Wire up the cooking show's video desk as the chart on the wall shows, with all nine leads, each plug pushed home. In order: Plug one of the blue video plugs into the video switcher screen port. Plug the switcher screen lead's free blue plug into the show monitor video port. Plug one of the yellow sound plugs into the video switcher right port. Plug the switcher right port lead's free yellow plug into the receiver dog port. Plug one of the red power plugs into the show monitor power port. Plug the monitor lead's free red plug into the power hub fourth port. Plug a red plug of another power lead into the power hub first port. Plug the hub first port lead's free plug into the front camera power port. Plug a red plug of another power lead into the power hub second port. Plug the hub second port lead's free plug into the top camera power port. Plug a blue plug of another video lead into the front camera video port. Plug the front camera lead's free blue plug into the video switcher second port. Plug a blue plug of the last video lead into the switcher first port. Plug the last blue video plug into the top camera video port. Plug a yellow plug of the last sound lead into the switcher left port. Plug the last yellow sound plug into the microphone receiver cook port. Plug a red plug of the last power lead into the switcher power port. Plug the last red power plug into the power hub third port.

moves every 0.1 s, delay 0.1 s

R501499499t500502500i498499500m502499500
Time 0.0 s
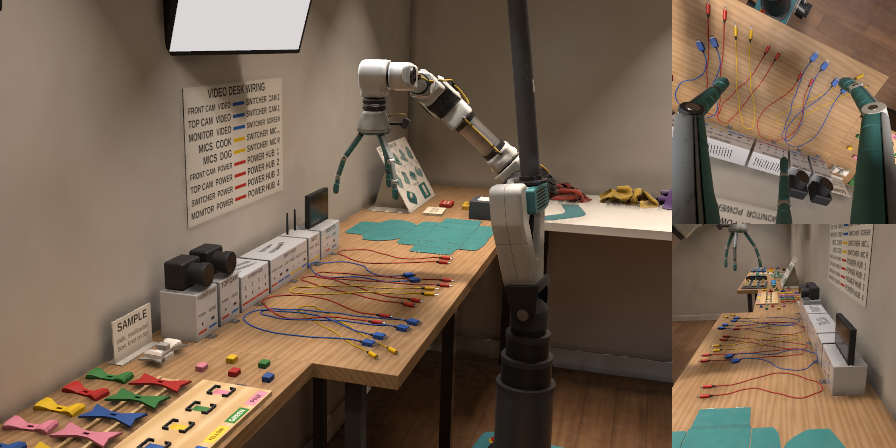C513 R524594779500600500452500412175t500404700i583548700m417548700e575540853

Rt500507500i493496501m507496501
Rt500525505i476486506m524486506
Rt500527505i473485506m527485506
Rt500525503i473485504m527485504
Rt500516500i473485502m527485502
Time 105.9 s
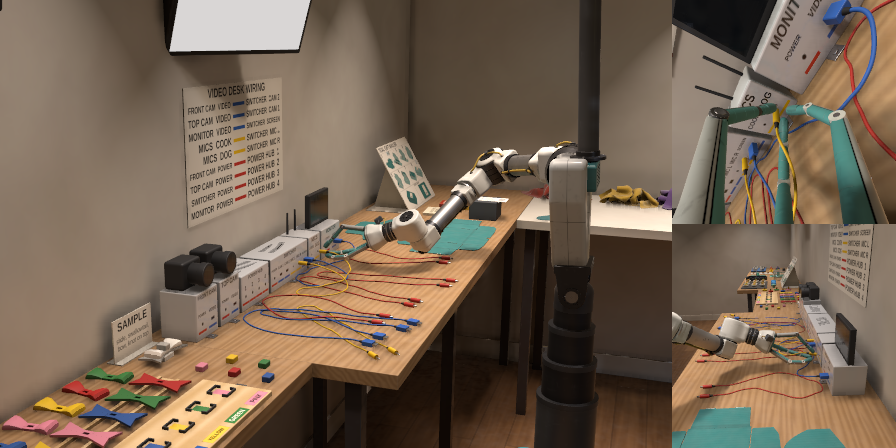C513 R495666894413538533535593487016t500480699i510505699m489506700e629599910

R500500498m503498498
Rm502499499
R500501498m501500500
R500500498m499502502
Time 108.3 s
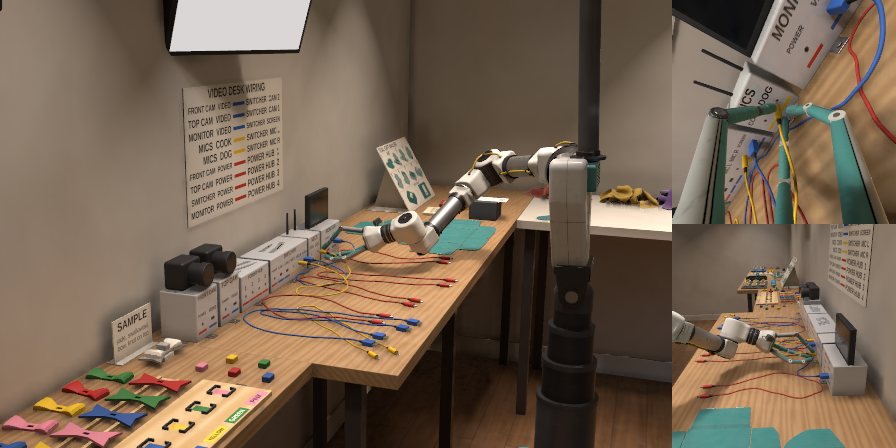C513 R494667892413538533535593487015t500480699i510505699m491506700e627600909

hold
Rt500503500m499499499
Rt500504500
Rt500505499m500497498
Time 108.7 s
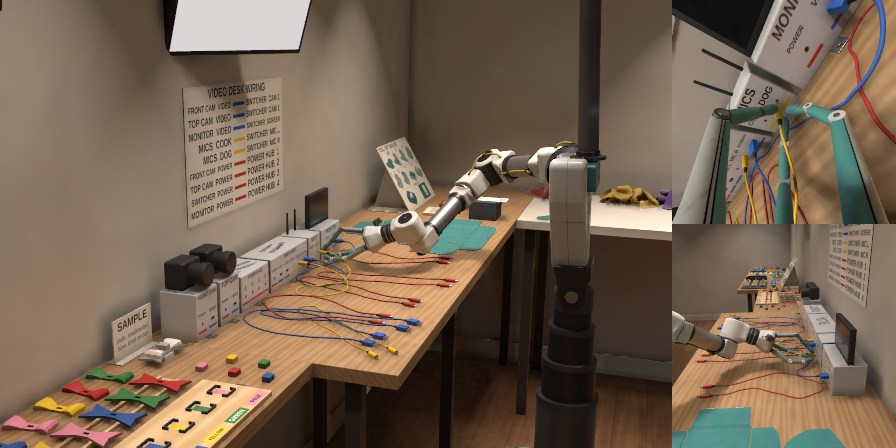C513 R494667892413538533535593487013t500484700i510505699m490507700e627600909

hold
Rt500502499m502495499
Rt500500499m504494499
hold
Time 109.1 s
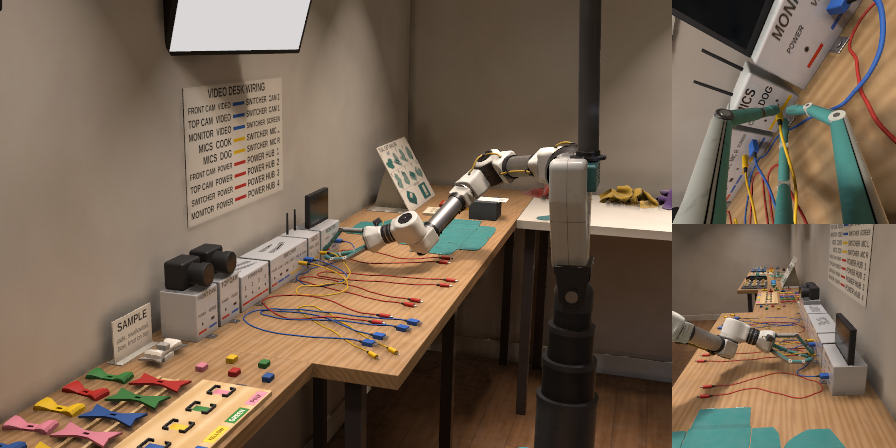C513 R494667892413538533535593487012t500486699i510505699m489506699e627600909

hold
hold
R503498499500498500500
R505499500501497501500
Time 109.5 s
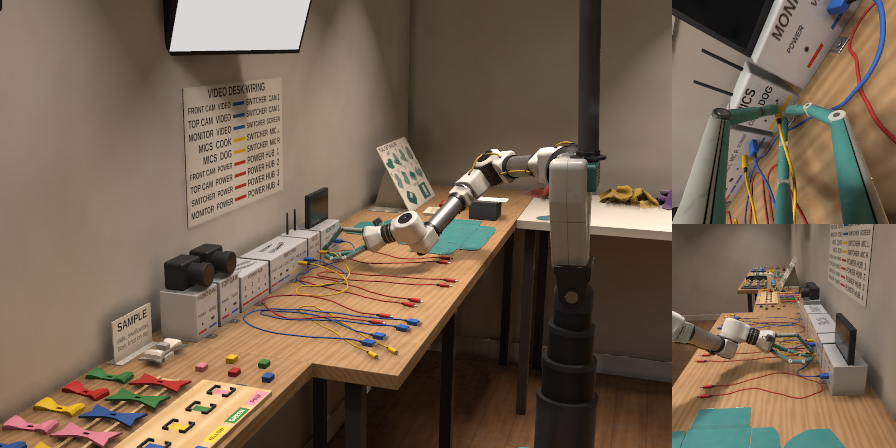C513 R494667892413538533535593487012t500484699i510505699m491505699e627600909

R506498503501493503500
R507499505502490504500
R506499507502488505500
R507499508502487505500
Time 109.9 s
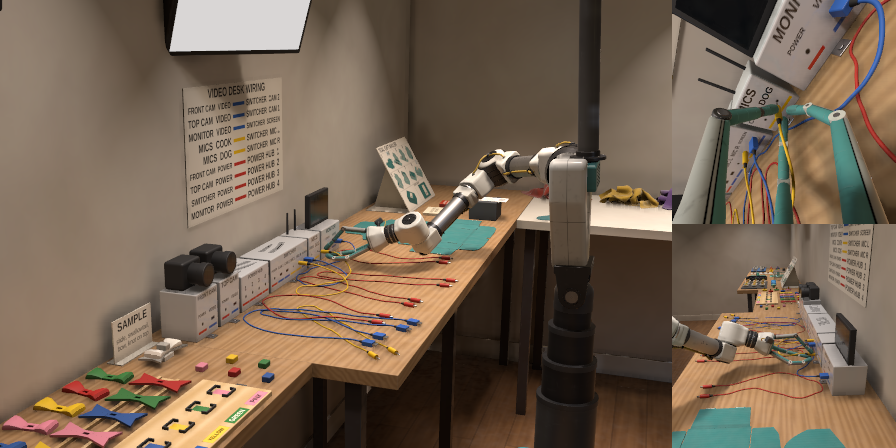C513 R495666893410535527533594491012t500484699i510505699m491504699e631600911

R505500507502488505500
R504500506502490503500
R503500504501493502500
hold
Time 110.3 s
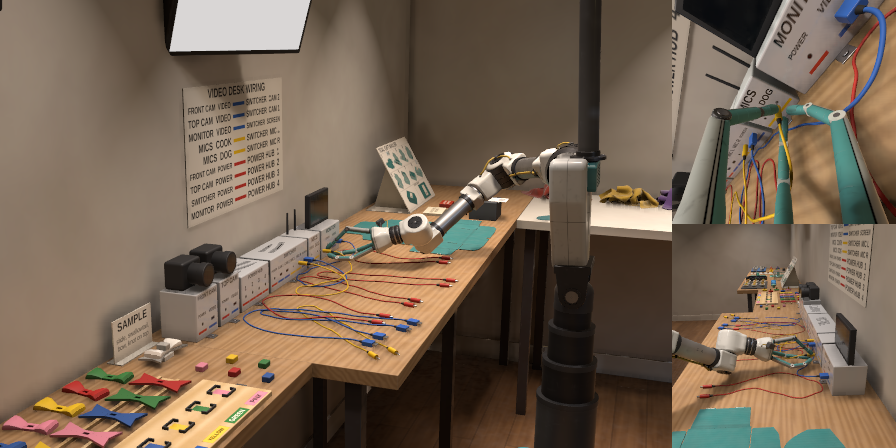C513 R496666894406530516530595496012t500484699i510505699m491504699e638602913

hold
hold
hold
R499499498501501501500
R498500498501502501500
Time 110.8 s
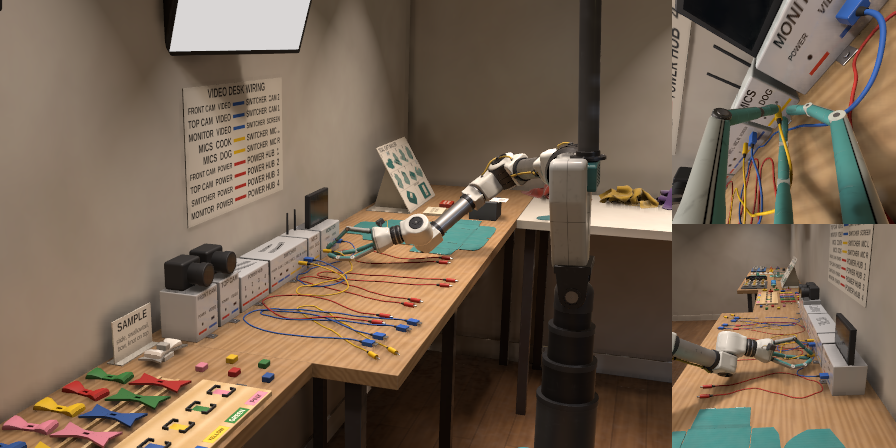C513 R497666895405529514529596497012t500484699i510505699m491504699e640603913

R496500497501503501500
R496500497
R497499497
R497499498
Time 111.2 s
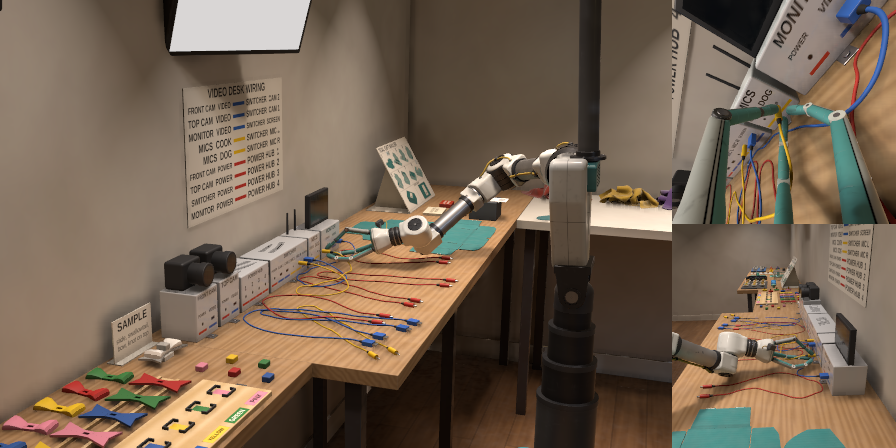C513 R496667895405528516528596497012t500484699i510505699m491504699e638604913

R497499499
hold
R499498499
hold
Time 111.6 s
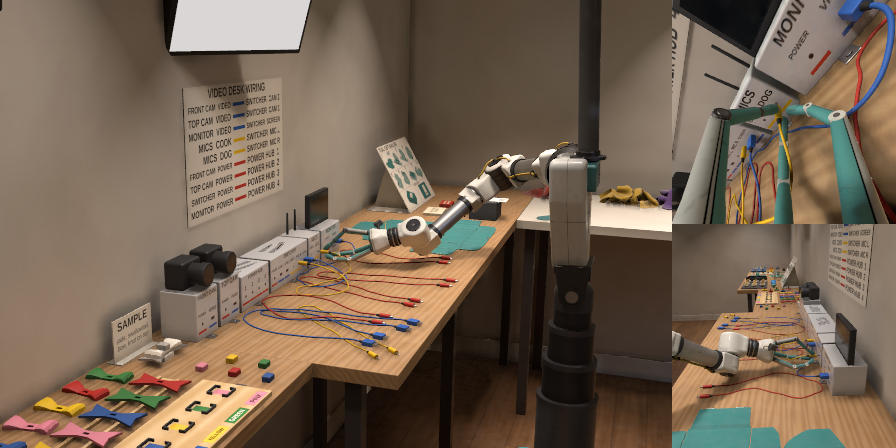C513 R494667895406528516528596497012t500484699i510505699m491504699e637604912

hold
hold
R499498499
R498498500
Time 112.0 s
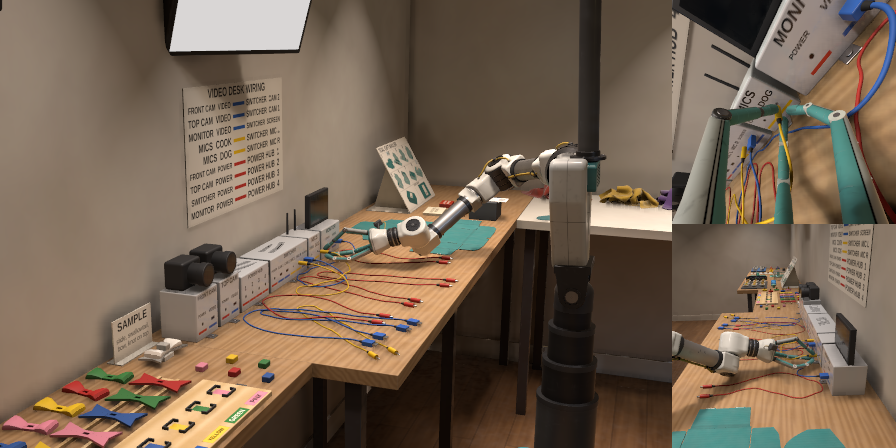C513 R494667895406528516528596497012t500484699i510505699m491504699e637604912

R497498500
R497498500
R497498500
hold
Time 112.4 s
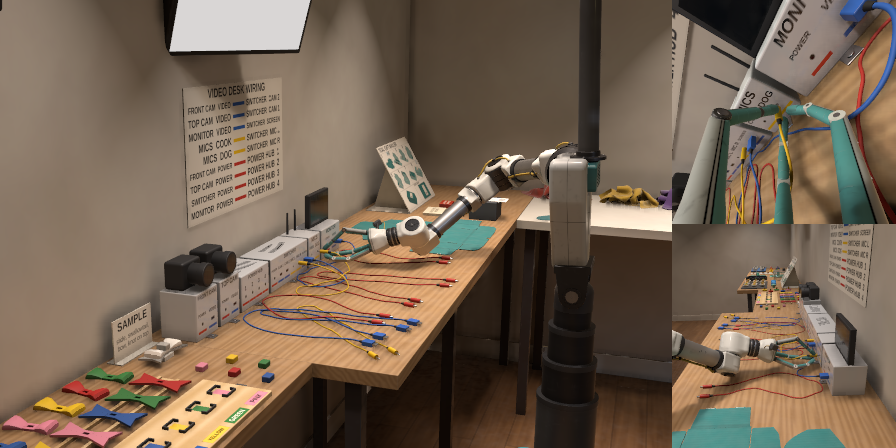C513 R494667895406528516528596497012t500484699i510505699m491505699e636604912

hold
hold
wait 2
R499498500
hold
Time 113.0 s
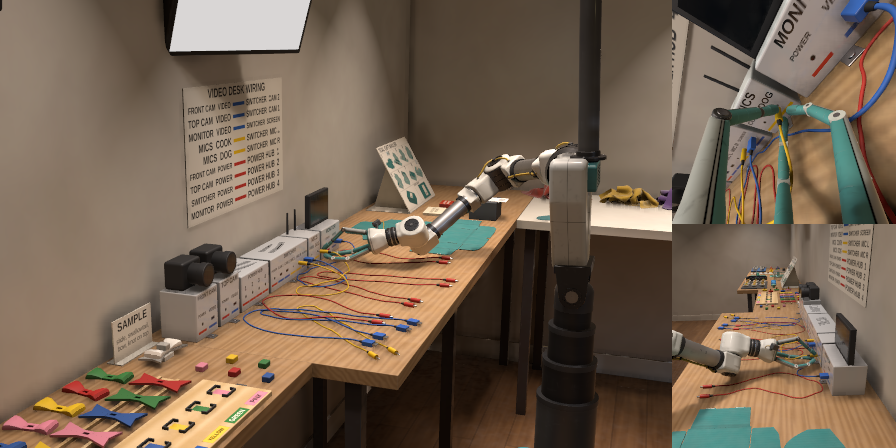C513 R493667895406528516528596497012t500484699i510505699m491505699e636604912

R499497499
R498498498
hold
R498499498
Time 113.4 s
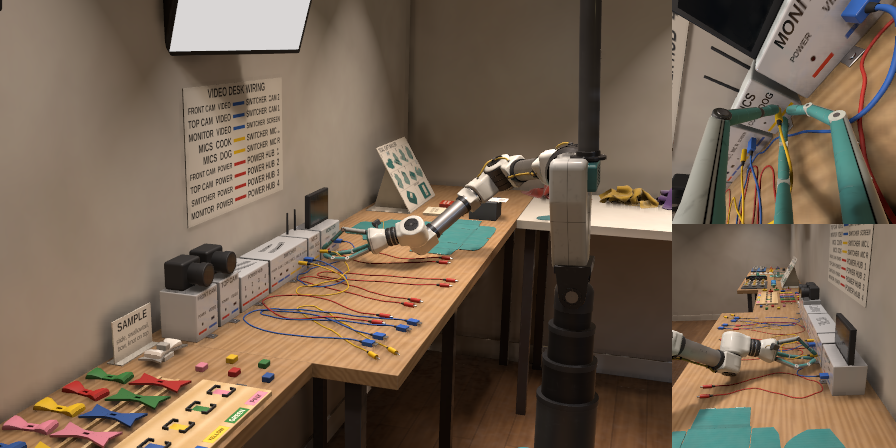C513 R493667895406528516528596497012t500485699i510505699m491505699e636604912

R499500499
R499499499
hold
R499498499
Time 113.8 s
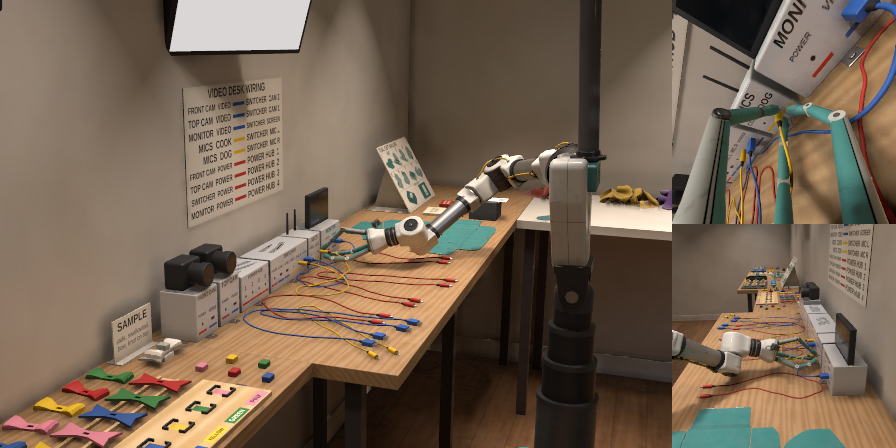C513 R493667895406528517528596497012t500485699i510505699m491505699e635605912

hold
hold
Rt500504501m499502501
hold
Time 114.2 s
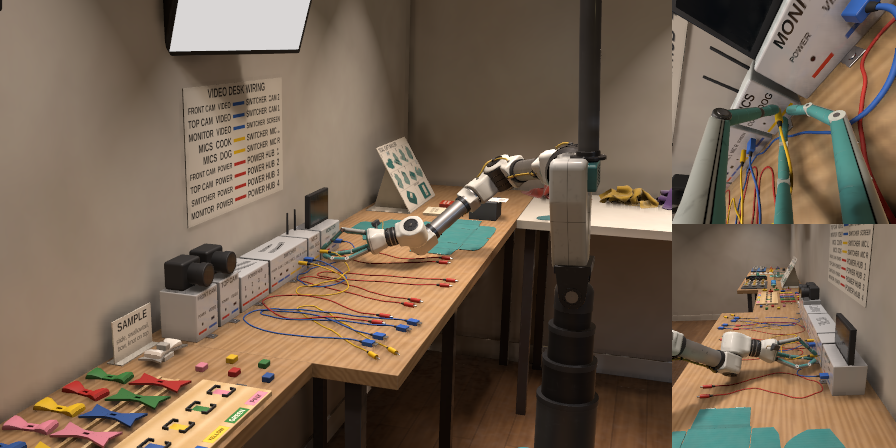C513 R493667896406528517528596497012t500485699i510505699m491505699e635605912

Rt500503501m499502501
Rt500503501m501499500
Rt500502500m502496499
Rt500502499m504493498
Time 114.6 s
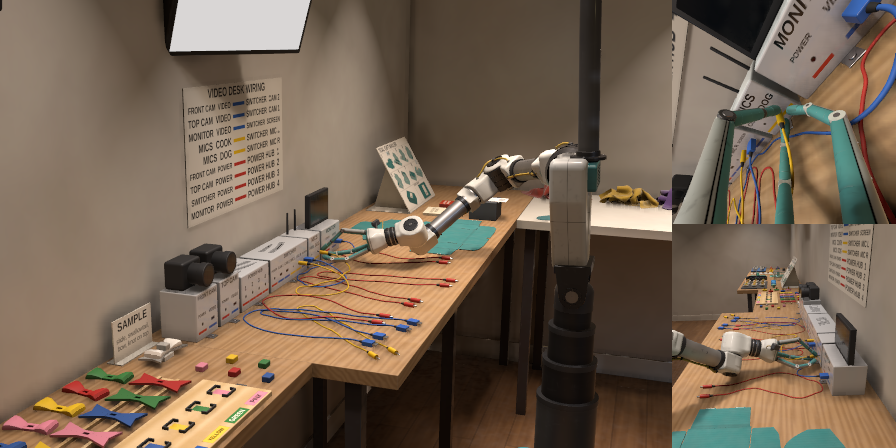C513 R493667896405528517528596497012t500488701i510505699m489509701e635604912

hold
hold
Rt500499499m502497499
Rt500499498m503496498
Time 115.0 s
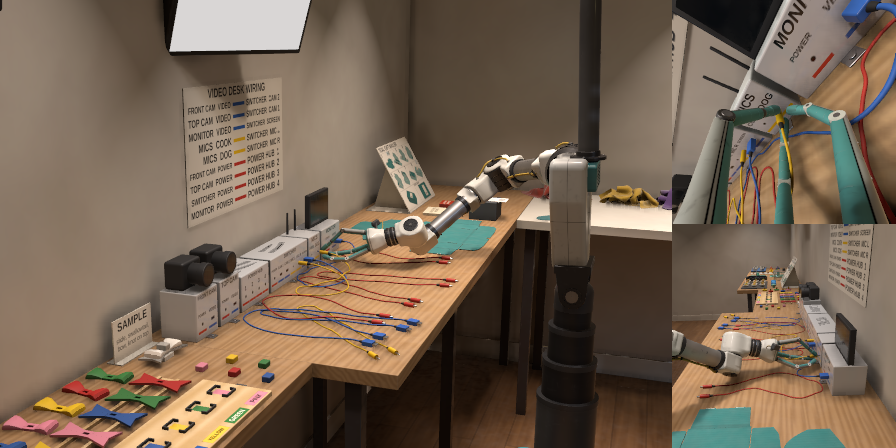C513 R493667896406528517528596497012t500487700i510505699m490507700e635605912

hold
Rt500501499m503495497
Rt500503500
Rt500504501
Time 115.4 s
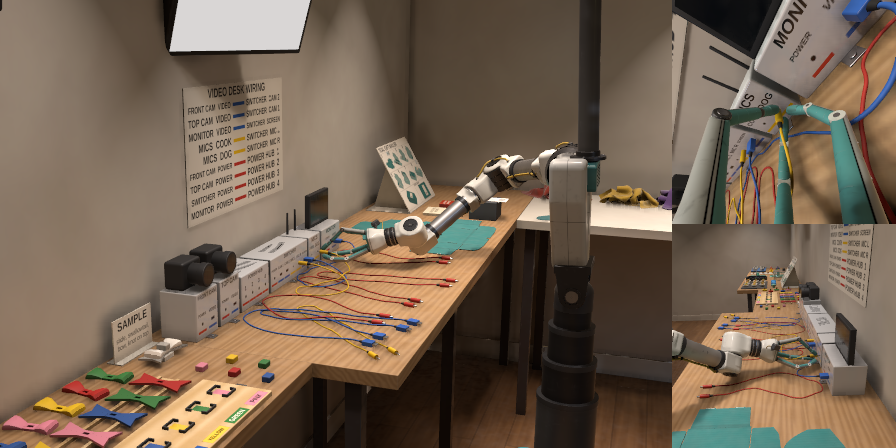C513 R492667896406528516528596497012t500485699i510505699m491505699e635605912

hold
hold
R499498499t500501499m500500501
Rt500502498m501499501
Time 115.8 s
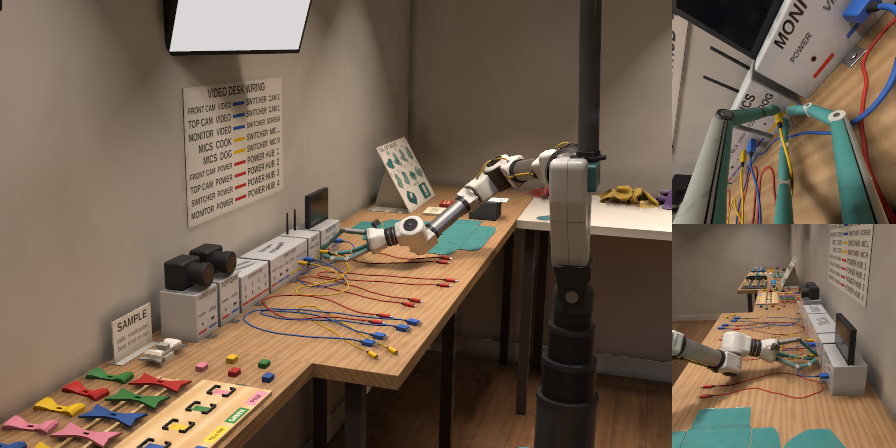C513 R492667896405528517528596497012t500486700i510505699m490506699e635604912

R498498499t500503498m503498501
R498498500t500503499m504496500
R498498500t500503500m504495499
Rt500502501m504494498
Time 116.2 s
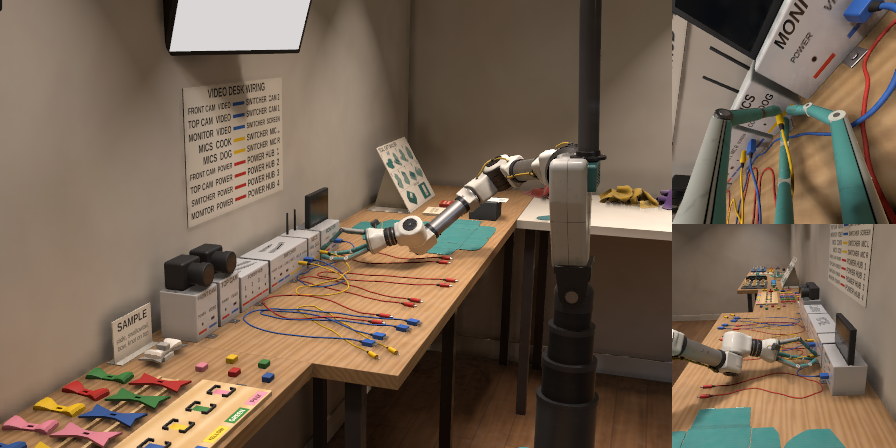C513 R492667896406528516528596497011t500487698i510505699m491507701e635605912

hold
hold
hold
R501498498
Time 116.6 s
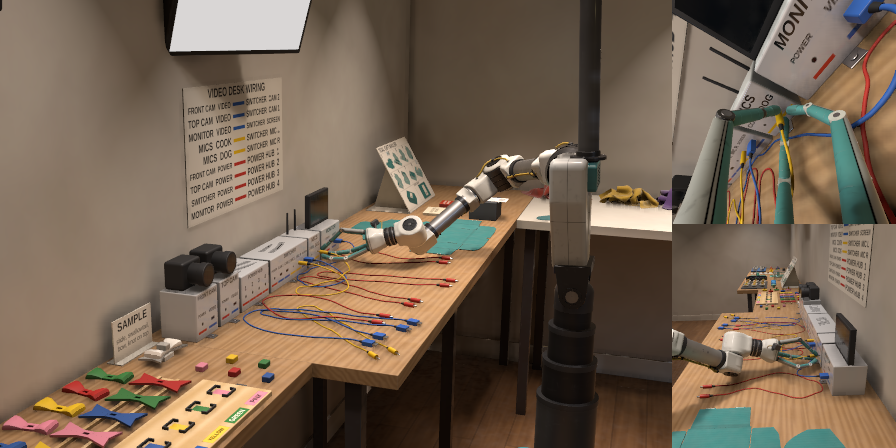C513 R492667896406528516528596497011t500487700i510505699m491507701e635605912

R503498497
R506498496e502498501
R509498495e505497502
R514495493499500499500e508493504
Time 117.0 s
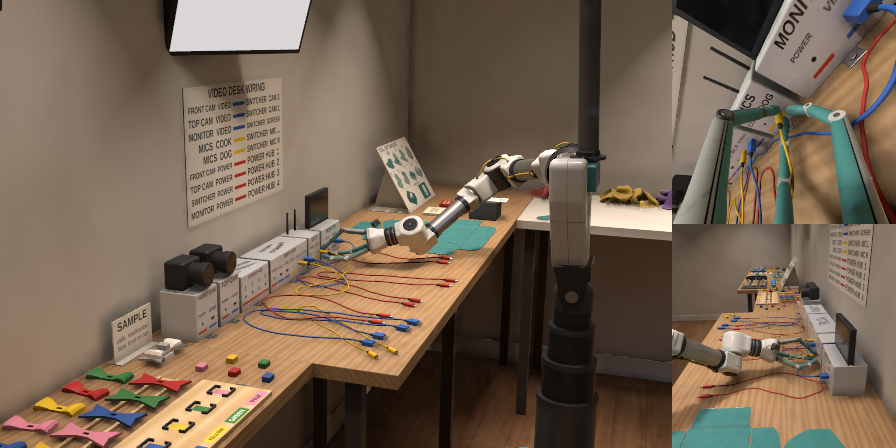C513 R493667896406528517528596497011t500487700i510505699m491506701e635604912

R519492490499503497500
R528484483498511493500
R537480475496520489500
R544479469495529486500
